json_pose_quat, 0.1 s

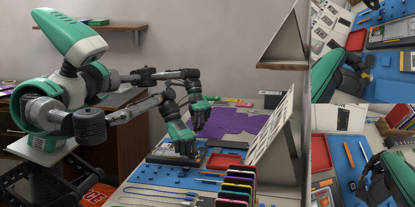R 589 -107 52, 4 8 -100, 70 -71 -3, 5, tips 18 33 106, 19 60 108, 6 45 64, -10 42 57, -22 41 52. L 562 163 75, 0 0 -100, -56 83 0, 4, tips 14 -36 125, 24 -55 125, 6 -56 125, -10 -43 56, -22 -42 51. Base. Camera 907 -1483 614, -29 92 -25, 96 29 -2
{"right": {"position": [0.589, -0.107, 0.052], "rotation": [0.031, -0.925, -0.378, -0.033], "gripper": 0.005, "thumb": [0.018, 0.033, 0.106], "index": [0.019, 0.060, 0.108], "middle": [0.006, 0.045, 0.064], "ring": [-0.010, 0.042, 0.057], "little": [-0.022, 0.041, 0.052]}, "left": {"position": [0.562, 0.163, 0.075], "rotation": [0.002, 0.296, -0.955, 0.000], "gripper": 0.004, "thumb": [0.014, -0.036, 0.125], "index": [0.024, -0.055, 0.125], "middle": [0.006, -0.056, 0.125], "ring": [-0.010, -0.043, 0.056], "little": [-0.022, -0.042, 0.051]}, "base": [0.000, 0.000, 0.000]}

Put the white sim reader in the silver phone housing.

{"right": {"position": [0.564, -0.081, 0.052], "rotation": [0.036, -0.952, -0.303, -0.026], "gripper": 0.000, "thumb": [0.018, 0.036, 0.104], "index": [0.019, 0.057, 0.106], "ring": [-0.011, 0.042, 0.057], "little": [-0.021, 0.041, 0.053]}, "left": {"position": [0.562, 0.163, 0.074], "gripper": 0.000, "thumb": [0.016, -0.049, 0.121], "index": [0.022, -0.048, 0.123], "middle": [0.005, -0.049, 0.122], "little": [-0.021, -0.042, 0.050]}}
